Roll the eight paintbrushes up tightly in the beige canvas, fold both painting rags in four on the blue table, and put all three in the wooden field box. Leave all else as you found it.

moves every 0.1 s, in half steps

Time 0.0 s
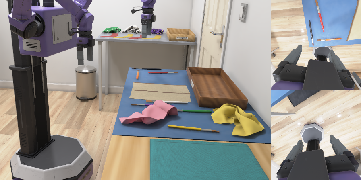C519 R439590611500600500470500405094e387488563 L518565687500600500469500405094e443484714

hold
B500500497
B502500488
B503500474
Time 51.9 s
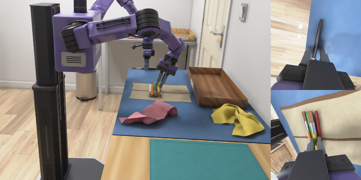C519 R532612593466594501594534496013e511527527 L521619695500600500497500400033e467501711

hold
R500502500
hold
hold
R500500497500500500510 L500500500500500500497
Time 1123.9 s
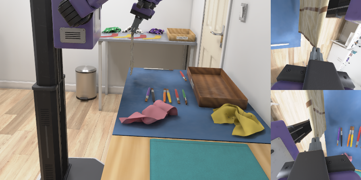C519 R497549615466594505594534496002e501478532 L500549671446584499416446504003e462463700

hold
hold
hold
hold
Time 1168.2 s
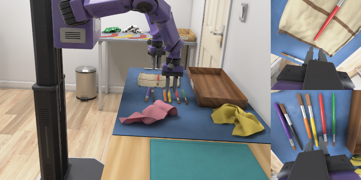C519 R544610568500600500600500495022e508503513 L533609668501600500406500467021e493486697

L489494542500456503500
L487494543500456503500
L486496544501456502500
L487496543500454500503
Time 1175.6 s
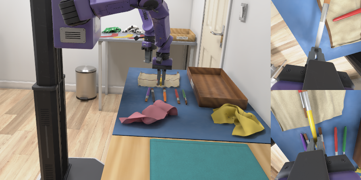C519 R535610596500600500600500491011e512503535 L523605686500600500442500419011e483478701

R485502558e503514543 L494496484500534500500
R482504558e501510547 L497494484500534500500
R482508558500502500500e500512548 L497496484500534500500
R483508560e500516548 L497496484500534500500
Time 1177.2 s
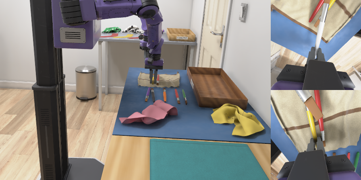C519 R527618624501600500599499490011e510513558 L521604678500600500406500466011e482479703

hold
hold
R500500500498500501510
R500498500498502501503 L500498500
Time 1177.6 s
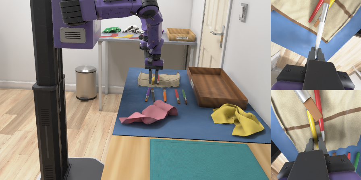C519 R527618623500600500599500490020e510513558 L521604678500600500406500467011e482479703

hold
R500500500500500500503
R500500500 L500500500
R499496498
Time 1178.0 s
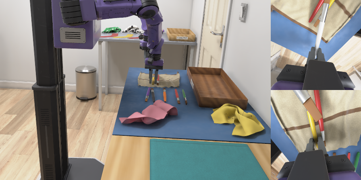C519 R527618624500600500599500489017e510513558 L521604678500600500406500467011e482479703

R500488497
R502478493
R502470485e503478476
R506464471500498500500e505474464
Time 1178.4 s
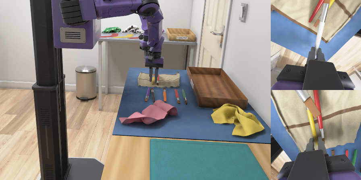C519 R528614622500600500599500490017e510511557 L521604678500600500406500467011e482479703

R509464455
R512468447 L499500496500502500500
R513476441500498500500 L499500493500504500500
R514482437 L500500484500510500500
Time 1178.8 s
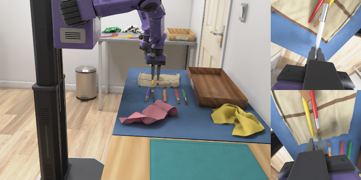C519 R530609613500600500600500491017e511505549 L521604678500600500405500468011e482479703

R514486434500498500503 L500500479500514500500
R513488433e501486441 L502502472500520500500
R513492433498498501500 L501504467499522498500
R513494433 L503506463499522498500
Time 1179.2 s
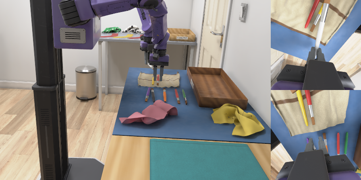C519 R532607602500600500600500492020e512502539 L522605673500600500402500479011e484480702

R513496433500498500500 L504508462499522498500e519510489
R512498434500498500500 L504510462500522500500e524512487
R513500433 L504510462500524500500
R513502433 L504512462500524500500
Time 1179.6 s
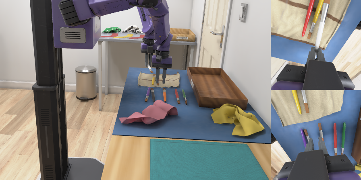C519 R535607591501600500600499493020e511500530 L522606666500600500400500492011e488481699

R513504433e492502448 L504514462500524500500
R512506434500498500500 L505518464500522500500
R513508433500498500503 L505520464500522500500
R512510434 L507524465499518498500
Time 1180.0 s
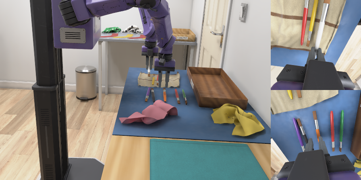C519 R537608580501600500600499494023e509500521 L523609660500600500400500506011e493484696

R511512437498498501500 L505530466499514498500
R510514444 L503538470
R507512454e492512467 L504540478
R504512468500498500500 L504534486
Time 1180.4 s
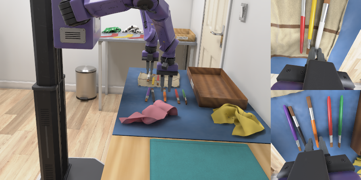C519 R539610570500600500600500495023e508501514 L524616656500600500401500510011e498488690

R500510479 L502524493
L500514497
hold
hold
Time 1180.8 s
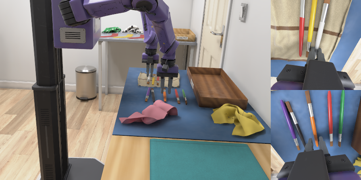C519 R539611568500600500600500495023e507502512 L524618655500600500401500510011e500490688

hold
R502504499 L500498500500502500510
R500508500500502500500 L500498500500502500506
R500514500
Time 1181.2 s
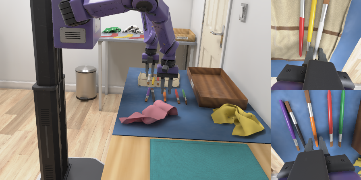C519 R539612568500600500600500495023e507503512 L524618655500600500401500511021e500490689

R498516501500504500500
R498520501 L500494500
R498520501 L501486502
R500522500500502500500 L504476505
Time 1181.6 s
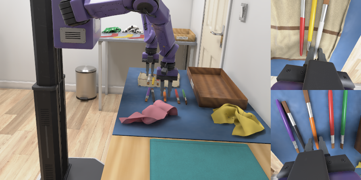C519 R538615569500600500600500493023e508504513 L524617655500600500401500511017e500489689

R500520500 L507468508
R499518498 L513464515
R497514500500502500495 L518466521501500502514e475492535
L524472527e478498535
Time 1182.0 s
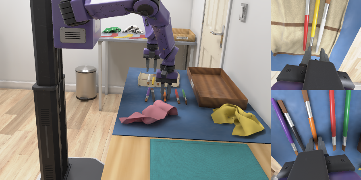C519 R538618568500600500600500492018e509506514 L527611658500600500401500511031e496487693

R500504500500500500496 L526478530500500500521
L529484533
R500500500500500500495 L530490535500498500525
L529496536
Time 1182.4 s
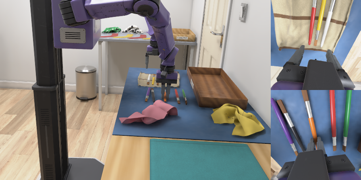C519 R538619568500600500600500492012e509506514 L531608663500600500401500511077e493487698

L525500534500500500517
L519504531
R500500500500500500497 L513504524500500500500
R500500500500500500497 L506504513
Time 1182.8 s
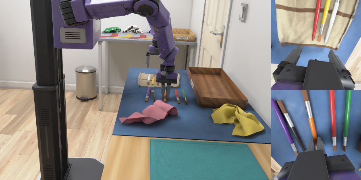C519 R538619569500600500600500492012e509506515 L534609668500600499401500511094e492489701

R500500500500500500497
R500500500500500500497
R500500500500500500497
R500500500500500500497
R500500500500500500497
R500498500500500500497
R500494500500500500497
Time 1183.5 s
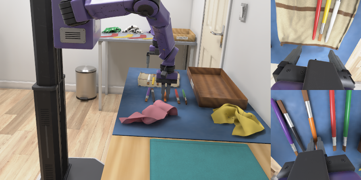C519 R538619569500600500600500492012e509506515 L535609669500600500401500511094e492490701

R500486506500500500497
R499480514500500500497
R500476527500500500504
R501476541
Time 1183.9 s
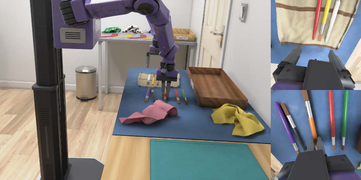C519 R538616570500600500600500492012e509505516 L535609669500600500401500511094e492490701

R502478551500502500500e508494530
R503480558e509498535
R503484561e510502539
R503488564e510502545
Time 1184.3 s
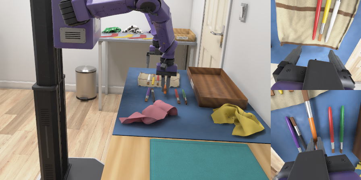C519 R539612580500600500600500491012e511504522 L535609669500600500401500511094e492490701

R501490562e509504547
R500492564e509506550
R503494564502500499500e508510546
R503496564
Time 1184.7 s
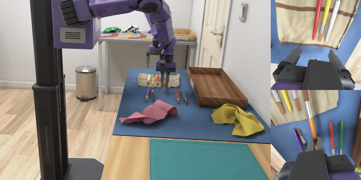C519 R539611590500600500600500491012e512505530 L535609669500600500401500511094e492489701

R503498564
R503498564
R500502564500502500500
R501502565
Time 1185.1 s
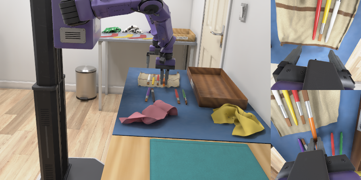C519 R539611601500600500600500491012e513507538 L535609669500600500401500511094e492490701

R501504565
R503504564e498522547
R501508562e498530547
R503510561
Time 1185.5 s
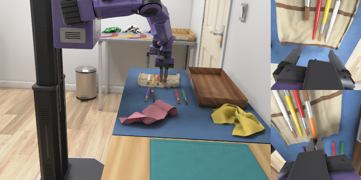C519 R539612611500600500600500490012e512511547 L535609669500600500401500511094e492489701

R503514561
R503516558
R501520552
R501522541502502499500
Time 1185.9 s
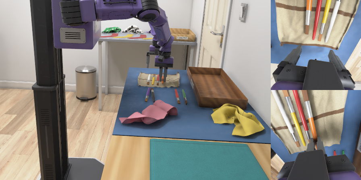C519 R540614622500600500600500490012e511516556 L535609669500600500401500511094e492490701

R501522528
R500518516
R499512508
hold
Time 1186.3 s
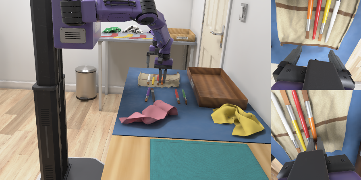C519 R540618626500600500599500489012e510520560 L535609669500600500401500511094e492490701

hold
hold
R500500500500500500510
R500500500500500500503
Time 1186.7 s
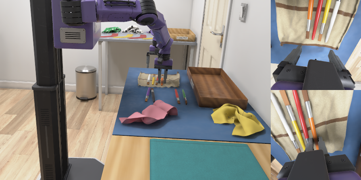C519 R540618626500600500599500489022e510520560 L535609669500600500401500511094e492490701

hold
hold
R500498500500500500503
R500494497
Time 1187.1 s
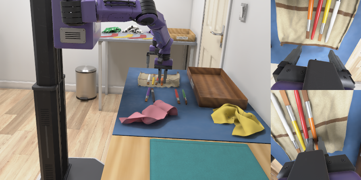C519 R540618626500600500599500489018e510520560 L535609669500600500401500511094e492490701

R500488497
R502480493
R504472486500498500500
R509466474
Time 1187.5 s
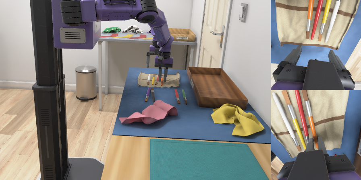C519 R540615625500600500599500489018e510517559 L535609669500600500401500511094e492490701

R511464461
R515468450500498500500e510472454
R515474444e510478444
R517480440498498501500
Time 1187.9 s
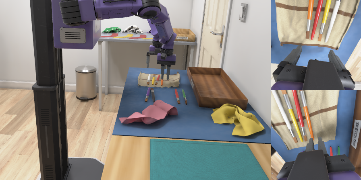C519 R543609617500600501600500491018e512512552 L535609669500600500401500511094e492490701

R517484440498498501500
R517488437 L500500494
R517492437500498500503 L499500487
R517496437500498500500 L496500474
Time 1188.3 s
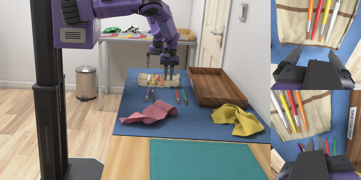C519 R546607606500600500600500492021e513509543 L535609668500600500401500510094e492489701

R517496437 L494500463
R516498436 L493500453
R516500436e499498450 L494502450e519498470
R516502439500498500500 L494502450e519500470
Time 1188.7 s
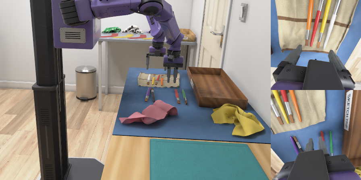C519 R549607596500600500600500493021e513507535 L534609660500600500401500510094e495488696

R516504439 L494502450e518500469
R516506439 L494502450e518498466
R517508437500498500503 L494502447
R516508439 L495504449
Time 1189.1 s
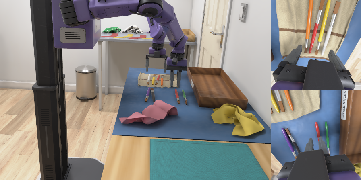C519 R552608585500600501600500494024e512508527 L533610651500600500401500510094e498488690

R513512439498498501500 L495504449
R511512445 L495504451
R509514455500498500500 L495506454
R505512469 L495506464
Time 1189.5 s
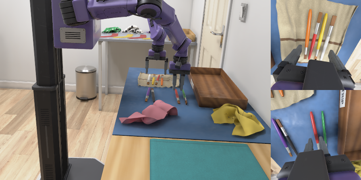C519 R554610576500600500600500495024e511508521 L532611643500600500401500511094e501488684

R501510480500498500500 L498506473
L498504486
R500502497
hold
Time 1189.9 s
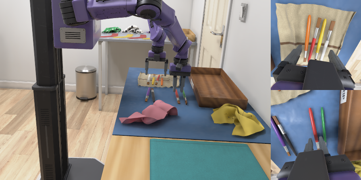C519 R554611575500600500600500496024e511509520 L532611641500600500401500511094e503489681

L500500500
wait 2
R500504500 L500504500
R500508500 L500510500
R500514500500502500500 L499516498
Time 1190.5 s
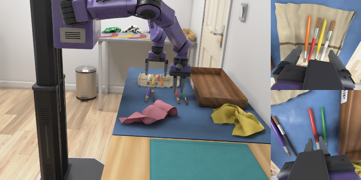C519 R554612575500600500600500495024e511509520 L532612641500600500401500510094e503489680

R502516499 L499520498
R502520499 L497520497
R502520499e502518499 L499520498
R500520500 L499518498
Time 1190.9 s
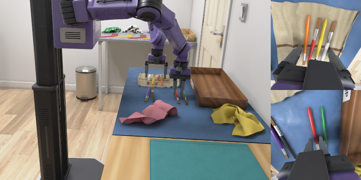C519 R554615575500600500600500495024e512511521 L532616640500600500401500511094e504491679

R500520500 L500516500500500500494
R500518500 L500510500
R500514500
R500508500
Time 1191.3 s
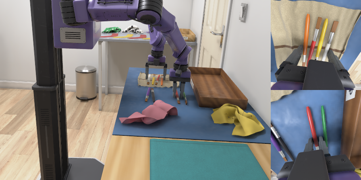C519 R554618575500600500600500495024e512514521 L532618640500600500401500511088e505492678

hold
R500500500500502500500
R500500500500502500494 L499500498500500500494
hold
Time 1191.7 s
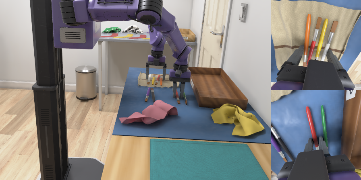C519 R554619575500600500600500494024e512514521 L532618640500600500401500511082e505492678

hold
hold
R500500500500500500496 L500500500500500500494
hold
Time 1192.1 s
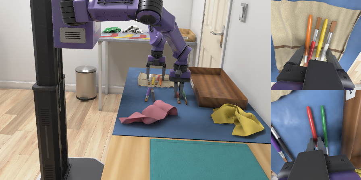C519 R554619575500600500600500494014e512514521 L532618640500600500401500510076e505492678

R500500500500500500496 L500500500500500500494
Le500504506
R500500500500500500496 L500500500500500500494
R500500500500500500504
